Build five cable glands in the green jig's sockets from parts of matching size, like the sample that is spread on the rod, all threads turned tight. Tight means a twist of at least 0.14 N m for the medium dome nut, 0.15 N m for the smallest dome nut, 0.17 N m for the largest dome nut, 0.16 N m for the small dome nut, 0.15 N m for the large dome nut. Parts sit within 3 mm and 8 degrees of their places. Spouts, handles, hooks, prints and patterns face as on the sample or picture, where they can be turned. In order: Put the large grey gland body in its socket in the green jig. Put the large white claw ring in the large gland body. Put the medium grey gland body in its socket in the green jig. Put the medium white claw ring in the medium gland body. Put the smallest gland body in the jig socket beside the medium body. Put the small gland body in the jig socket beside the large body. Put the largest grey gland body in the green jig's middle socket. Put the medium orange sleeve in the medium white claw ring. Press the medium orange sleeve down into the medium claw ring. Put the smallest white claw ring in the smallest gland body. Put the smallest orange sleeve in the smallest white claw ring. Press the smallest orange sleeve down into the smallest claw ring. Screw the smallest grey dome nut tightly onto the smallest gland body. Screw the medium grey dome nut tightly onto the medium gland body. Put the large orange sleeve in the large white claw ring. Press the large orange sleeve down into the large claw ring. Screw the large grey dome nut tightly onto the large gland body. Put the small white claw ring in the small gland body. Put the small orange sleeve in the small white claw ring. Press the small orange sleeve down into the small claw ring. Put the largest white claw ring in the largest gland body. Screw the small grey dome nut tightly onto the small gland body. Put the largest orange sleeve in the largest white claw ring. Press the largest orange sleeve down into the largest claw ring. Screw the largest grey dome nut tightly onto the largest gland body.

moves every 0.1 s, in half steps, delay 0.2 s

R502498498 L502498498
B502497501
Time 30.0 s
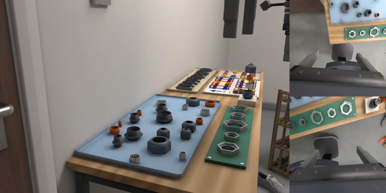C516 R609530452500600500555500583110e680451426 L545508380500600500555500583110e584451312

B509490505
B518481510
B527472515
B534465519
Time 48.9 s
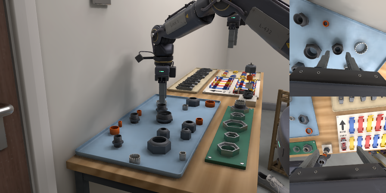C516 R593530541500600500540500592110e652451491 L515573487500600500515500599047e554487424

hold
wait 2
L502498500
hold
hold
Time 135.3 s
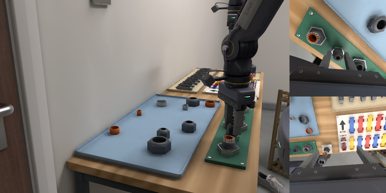C516 R593530541500600500540500592110e652451491 L561577425501600500451500587038e579451387

L502500498500394498500
L502500498500392498500
L502498498500394500500
L502498498498402500481
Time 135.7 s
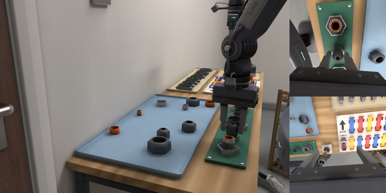C516 R593530541500600500540500592110e652451491 L561577425501600501403501526038e584451392

L500498498500436500500
L500500498500476500500
hold
L502500498
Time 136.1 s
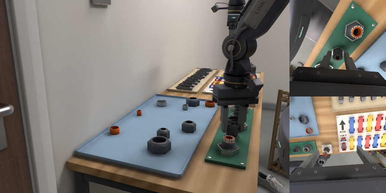C516 R593530541500600500540500592110e651451491 L561577425501600501401501487027e589451396

hold
hold
L502500498500502500490
hold
hold
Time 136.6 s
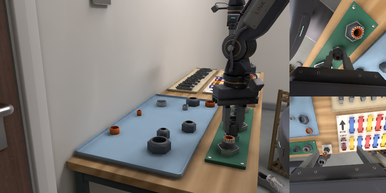C516 R593530541500600500540500592110e651451492 L561577425501600501401501487026e589451396

L502500498502544500500
L502500498502588500500
L502500498500602500500
L502500498500604500500
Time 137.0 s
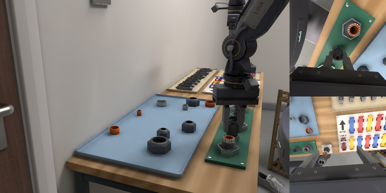C516 R593530541500600500540500592110e651451491 L561577425501600501402501519026e586451393

L502500498502604500500
L502500498502606500500
L502500498502604502500
L502500498502606502500
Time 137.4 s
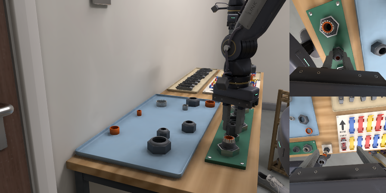C516 R593530541500600500540500592110e652451491 L561577425501600501444500583026e580451388

L502500498500604500500
L502500498500602500500
L502500498502604502500
L502502498502606502500
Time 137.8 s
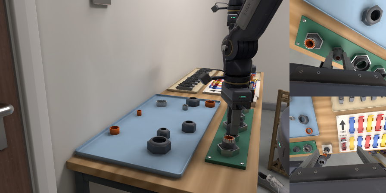C516 R593530541500600500540500592110e652451491 L561577425501600501519499598026e574452384

L502502498500606500500
L502502498500606500500
L502502498502604502500
L502502498502604502500
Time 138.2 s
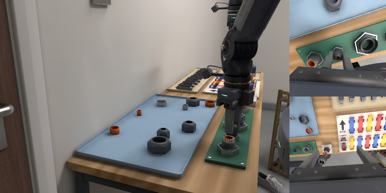C516 R593530541500600500540500592110e652451491 L561577425501600501584499555026e568454380

L502502498502606502500
L502502498500604500500
L502502498500604500500
L502502498502604500500
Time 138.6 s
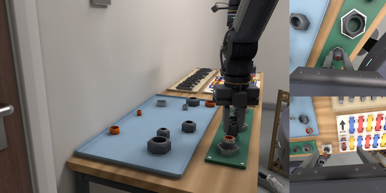C516 R593530541500600500540500592110e652451491 L561577425501600501598499479026e563457376

L502502498502604502500
L502504498502602502500
L502504500502590500500
L502502500500570500500
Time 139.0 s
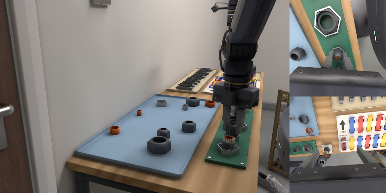C516 R593530541500600500540500592110e652451491 L561577425501600501554500416026e558459373

L502502500500550500500
L502502498502534500500
L502502498502520500500
hold
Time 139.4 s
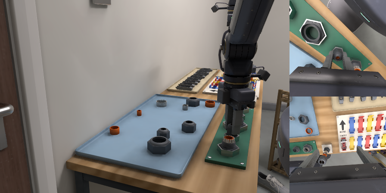C516 R593530541500600500540500592110e652451491 L561577425501600501517501401026e555461371

hold
L502502500500502500511
hold
hold
hold
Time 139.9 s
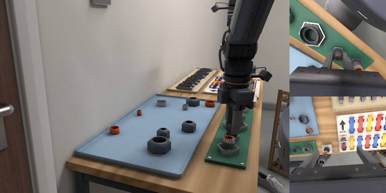C516 R593530540500600500540500592110e652451491 L561577425501600501515501401026e555461371

L502502498
hold
L502500498500492500500
L502500498500454498500
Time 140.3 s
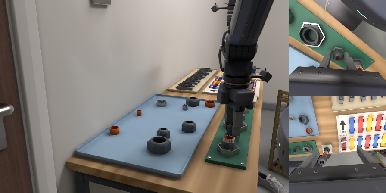C516 R593530541500600500540500592110e652451491 L561577425501600501514501401037e555461371

L502500500500412498500
L502498500500392500500
L502498498498392500500
L502498498498392498500
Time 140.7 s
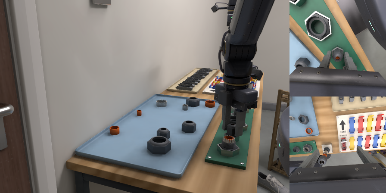C516 R593530541500600500540500592110e652451491 L561577425501600501564500423037e558459374

L500500500500388498500
L500500498500388498500
L502498498500390498500
L502498498498392500500
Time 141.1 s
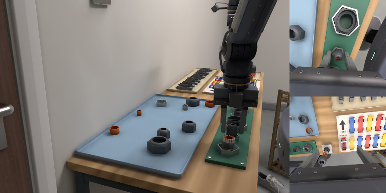C516 R593530541500600500540500592110e652451491 L561577425501600501600499505037e563456377

L502500498498392500500
L502500500500390498500
L502500498500388498500
L502498498500390498500
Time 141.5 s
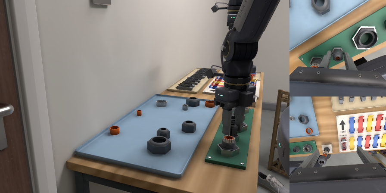C516 R593530541500600500540500592110e652451491 L561577425501600501564498577037e569454381

L502494498498400498500
L500476498498436500500
L496456501
L473450519502494500500
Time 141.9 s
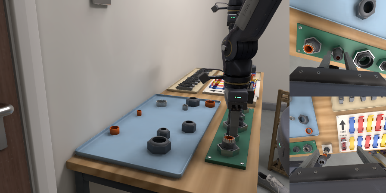C516 R593530541500600500540500592110e652451491 L561575425501600500511499599037e575452383

L447456539500496500516
L428472554498494500500
L420492559498492502500e459522547
L418510560500490502500e452530554
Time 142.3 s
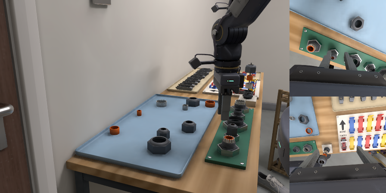C516 R593530541500600500540500592110e651451491 L548566434501600500505500600037e574452382

L422522557500492502500
L447532537500494500500
L473534519500496502500
L491522506
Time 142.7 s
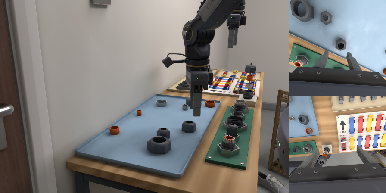C516 R593530541500600500540500592110e652451491 L535571444501600499500501600053e564459394

L500506500502498502500
hold
hold
L500516498
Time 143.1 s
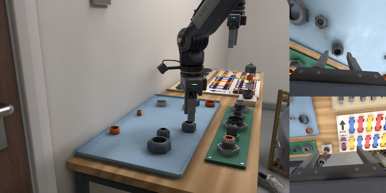C516 R593530541500600500540500592110e652451491 L534574445500600500498500600053e563461396

L500534498
L501538496
L502530498
L502520498
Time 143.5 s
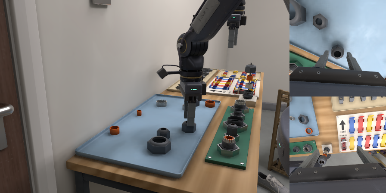C516 R593530541500600500540500592110e652451491 L534580445500600500498500600053e561463399

L502514498500500500478
hold
L502502498
hold
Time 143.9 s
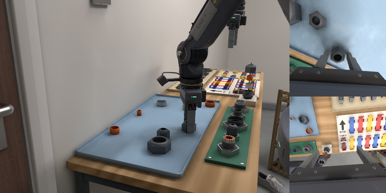C516 R593530541500600500540500592110e652451491 L534583445500600500498500600044e560464401

hold
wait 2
L502478498500500500490
L503454493500496500500
L511434478500484500500
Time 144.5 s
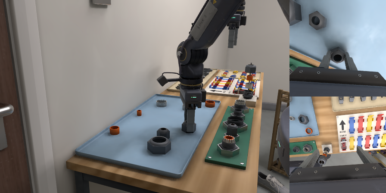C516 R593530541500600500540500592110e652451491 L534581445500600500498500600038e561464400

L519430456500472500500
L528446433500468500500
L535468415500466500500
L540484407500464500500
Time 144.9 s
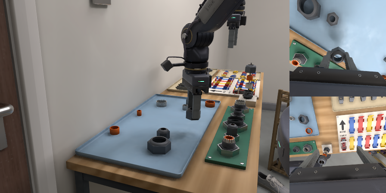C516 R593530541500600500540500592110e652451491 L538567434500600500478500598038e569455389

L542494406500464498500
L542502408500466498500
L539504413498468500500
L531508430498474500500
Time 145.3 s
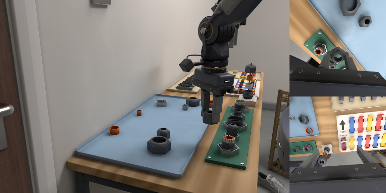C516 R593530541500600500540500592110e652451491 L547567414500600501453499588038e577450373

L521510452500482500500
L510506476500490500500
L505502491
hold
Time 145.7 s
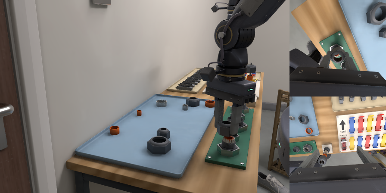C516 R593530540500600500540500592110e651451492 L551568406500600500443500582038e581449366

hold
L509504503
L515510506
L511512504
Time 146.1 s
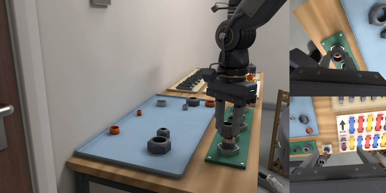C516 R593530540500600500540500592110e651451492 L552569406500600500443500582038e581449367

L506512501502500498500
L502514500
L502514498
L502512498
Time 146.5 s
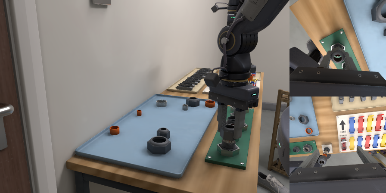C516 R593530541500600500540500592110e651451491 L553572407501600501443500582038e579449370

L502512498
L502514498
L502512500
L502506500
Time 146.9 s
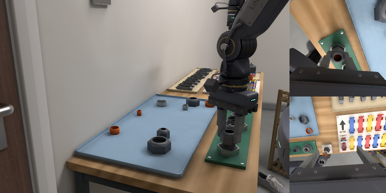C516 R593530541500600500540500592110e651451491 L553575407501600501443500582038e577450373

hold
hold
L502504498500542500500
L502504498500586500500
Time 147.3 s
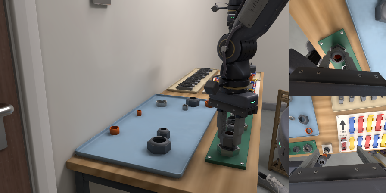C516 R593530541500600500540500592110e651451492 L553575407500600500443500582038e577450374

L502504498502602500500
L502504498502604500500
L502504498500602500500
L502504498500604500500
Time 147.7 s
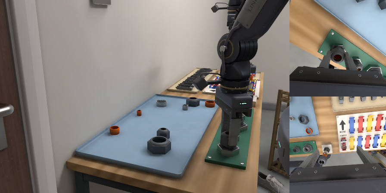C516 R593530541500600500540500592110e651451492 L553575407500600501517499599038e574451370

L502504498500606500500
L502504498502604500500
L502504498502604500500
L500504498500602500500
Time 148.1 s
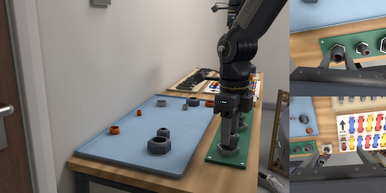C516 R593530541500600500540500592110e651451492 L553575407500600500575499566038e571452366

L500504498500604502500
L500504498502604502500
L500504498502604500500
L500504498500604500500
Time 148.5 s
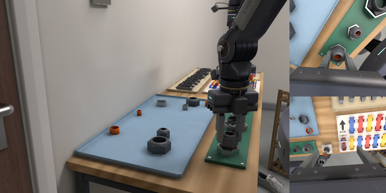C516 R593530541500600500540500592110e651451492 L553575407501600500599499486038e569454363

L500504498500606502500
L500504498502604502500
L500504498502602500500
L500504498502604500500
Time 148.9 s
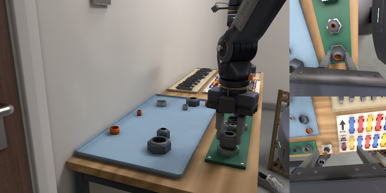C516 R593530541500600500540500592110e651451492 L553576407501600500562500421038e566455360

L500504498502606502500
L500504498502598502514
L500504498500562500500
L500504498500524500500
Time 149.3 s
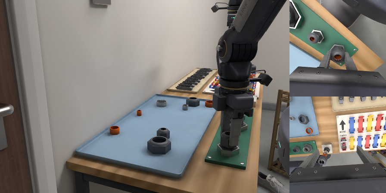C516 R593530540500600500540500592110e651451492 L553576407501600500495500400038e564457357

hold
hold
hold
hold
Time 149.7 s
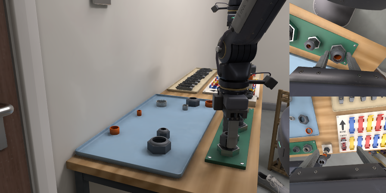C516 R593530540500600500540500592110e651451492 L553576407501600500491500400052e563457357

hold
L502498500500456500500
L502498500500412500500
L500498498500394500500
L502498498500392500500
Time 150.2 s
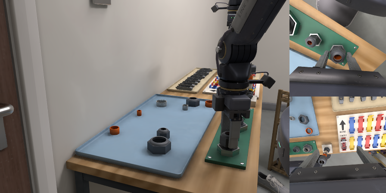C516 R593530540500600500540500592110e652451491 L553576407500600500532500405052e564457359

L502500500500394500500
L502500500500394498500
L502500498500392498500
L500498498500392500500
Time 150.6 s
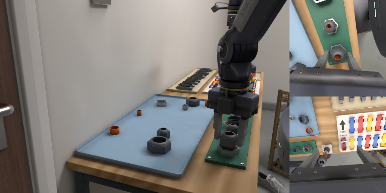C516 R593530540500600500540500592110e652451491 L553576407501600501586500448052e566455361

L502498500500394500500
L502498500500392500500
L502500498500392498500
L502500498500392498500
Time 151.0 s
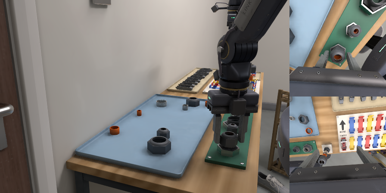C516 R593530540500600500540500592110e652451491 L553576407500600501593500536052e569453364

L500498498500394500500
L500498500498392500500
L502500500500392498500
L502500498500394498500
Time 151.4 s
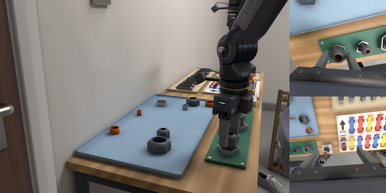C516 R593530540500600500540500592110e652451491 L553576407500600500548500588052e572452368

L502498498500394500500
L502498500500394500500
L502500498500394500500
L500500498500392500500
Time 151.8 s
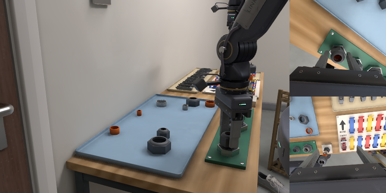C516 R593530541500600500540500592110e652451491 L553576407501600501471500596052e575451372

L502498498500396500500
L502498498500394500500
L502500500500392498500
L502500500500396498500
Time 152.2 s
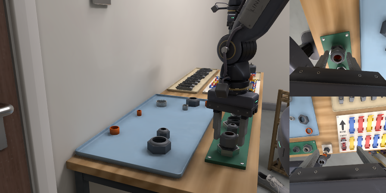C516 R593530541500600500540500592110e652451491 L553576407500600501410500544052e579450377

L502498498500392500500
L502498498500400500479
L500500498500438500500
L500500498500474500500
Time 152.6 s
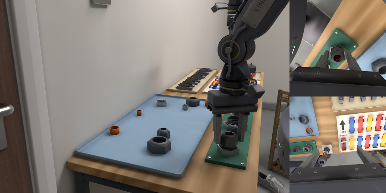C516 R593530541500600500540500592110e652451491 L553576407501600501405501469052e584449383

hold
hold
hold
hold
